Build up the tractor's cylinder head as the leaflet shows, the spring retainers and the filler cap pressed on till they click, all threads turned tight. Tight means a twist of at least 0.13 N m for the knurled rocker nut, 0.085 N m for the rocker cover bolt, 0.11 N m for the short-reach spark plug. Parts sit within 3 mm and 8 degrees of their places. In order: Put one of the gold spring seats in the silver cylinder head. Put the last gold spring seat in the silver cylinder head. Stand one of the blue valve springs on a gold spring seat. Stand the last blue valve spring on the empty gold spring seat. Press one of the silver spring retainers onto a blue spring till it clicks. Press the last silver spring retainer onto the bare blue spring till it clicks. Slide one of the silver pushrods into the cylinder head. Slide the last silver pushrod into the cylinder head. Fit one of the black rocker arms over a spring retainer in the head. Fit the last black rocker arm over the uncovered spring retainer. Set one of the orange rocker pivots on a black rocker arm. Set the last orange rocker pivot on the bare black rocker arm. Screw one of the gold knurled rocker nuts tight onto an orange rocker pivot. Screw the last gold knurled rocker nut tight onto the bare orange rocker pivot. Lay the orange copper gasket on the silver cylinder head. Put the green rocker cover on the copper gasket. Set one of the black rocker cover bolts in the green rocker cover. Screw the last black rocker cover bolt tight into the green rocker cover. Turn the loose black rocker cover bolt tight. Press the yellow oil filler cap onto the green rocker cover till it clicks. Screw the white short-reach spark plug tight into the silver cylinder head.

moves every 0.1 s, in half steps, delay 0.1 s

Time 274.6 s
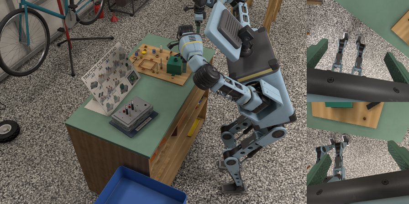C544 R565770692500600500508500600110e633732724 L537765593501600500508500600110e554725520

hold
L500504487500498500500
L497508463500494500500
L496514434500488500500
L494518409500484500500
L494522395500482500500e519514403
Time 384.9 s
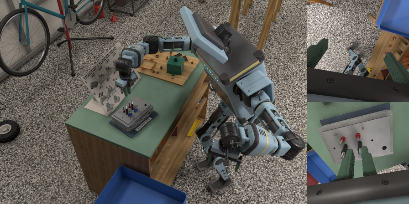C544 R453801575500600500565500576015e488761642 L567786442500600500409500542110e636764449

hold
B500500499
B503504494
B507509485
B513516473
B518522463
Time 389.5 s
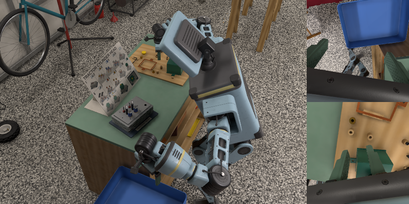C544 R504815684500600499494501600033e582763700 L486786431500600500435500576110e552764409

R568518587503466499500e578494488
R566518586502464501500e569490486
R569518588500464500500e565492484
R568516585500464500500
R567524584500466500500
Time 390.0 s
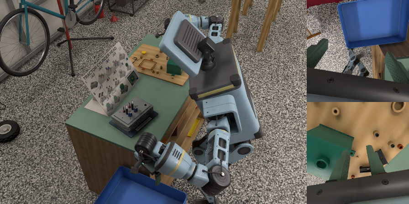C544 R522820707500600499463501593033e600761696 L486786431500600500435500576110e552764409

R562534580502466501500
R550554563503474499500
R535570543501482498500
R518566524500490500500
R507550510e495508502
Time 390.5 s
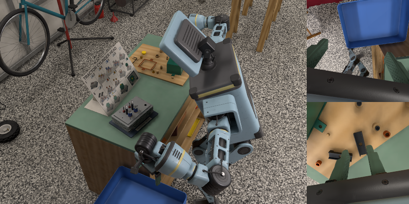C544 R535831723500600499443501582033e605760695 L486786431500600500435500576110e552764409

R499526502502498501500e497508501
Re500504500
hold
R501500498
hold
hold
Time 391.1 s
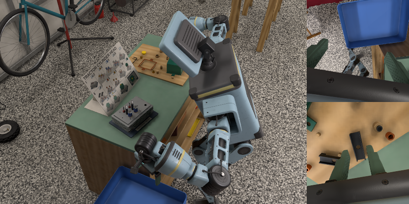C544 R536838724500600500441500580033e604761695 L486786431500600500435500576110e552764409

R497512501500502500500
R496524503
R497528501
R500524500
R500514500
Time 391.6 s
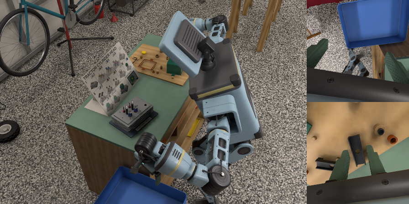C544 R535843725500600500441500581033e602761696 L486786431500600500435500576110e552764409

hold
hold
R500500500500500500477
hold
hold
hold
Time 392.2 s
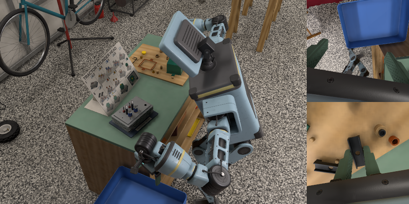C544 R535844725500600500441500581020e602762696 L486786431500600500435500576110e552764409

hold
hold
R498478499
R497452496500502500500
R493428486500504500500e516496494
R487412472500506500500e516498494
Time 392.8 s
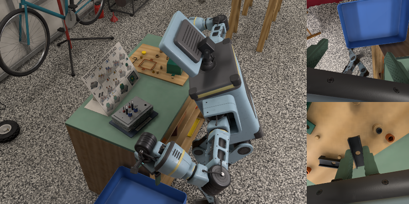C544 R535835723500600500443500582020e604761695 L486786431500600500435500576110e552764409

R476414451498510499500e505498498
R467426434498516499500
R458444421500520500500
R455458413500520500500
R452468409498520499500
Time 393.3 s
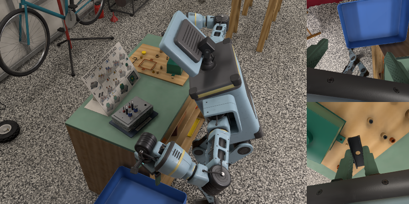C544 R525817706500600501455499589020e602760695 L486786431500600500435500576110e552764409

R451470406498522499500e453512516
R451470406498522499500
R451470406500522500500
R451470406500522500500
R451470406498522499500
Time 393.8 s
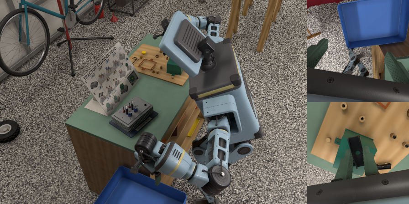C544 R512809681500600501474499596020e587762700 L486786431500600500435500576110e552764409

R449472406498522499500
R449474406500522500500
R452478405500522500500
R451480406497522501500
R449482406497522501500e391502478
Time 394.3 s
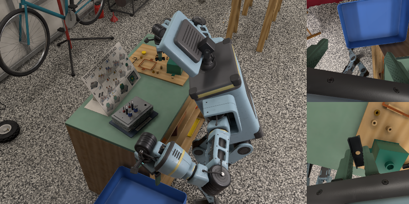C544 R500802658500600500492500600020e565764700 L486786431500600500435500576110e552764409

R448486403500524500500e386496469
R450490404500524500500e392498463
R450494404500522500500
R448494403499522502500
R450498404500524500500
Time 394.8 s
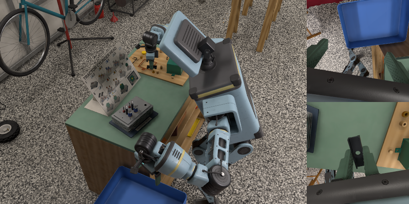C544 R487799632500600500512500599020e536765691 L486786431500600500435500576110e552764409

R450502404500524500500e411490434
R451506402499522502500e421476432
R451508402499522502500e427480429
R450508404499522502500e434488425
R447508405499522502500
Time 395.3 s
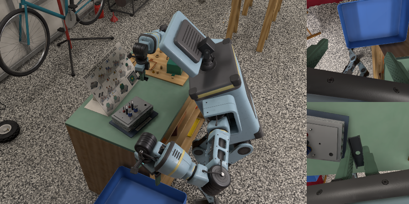C544 R472801603500600500535500594020e509761669 L486786431500600500435500576110e552764409

R449510406500522500500
R450512404498522499500
R450510404499522502500
R451510406499522502500
R451510406499522502500
